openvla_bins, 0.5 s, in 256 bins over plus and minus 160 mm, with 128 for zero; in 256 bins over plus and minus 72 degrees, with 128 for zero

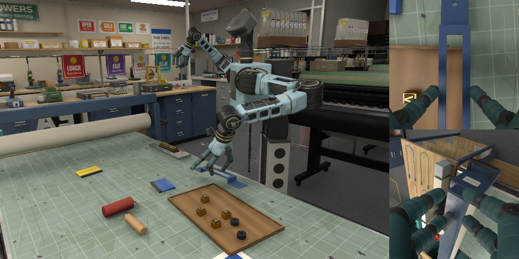R -111 -418 1794, -50 74 45, 65 66 -38, 18, tips 19 -17 131, 19 17 131, -19 17 131, -19 -17 131. L 77 143 1047, -18 83 54, 84 -16 53, 112, tips 19 92 115, 19 -92 115, -19 -25 131, -19 26 131. Base. Camera 514, -3 -97 -26

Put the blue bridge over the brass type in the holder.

128 128 128 128 128 128 41 128 128 128 128 128 128 128 128 128 128 128 128 89 107 210 128 127 128 255 128 128 128 128 128 128 128 128 128 128 128 128 128 128 128
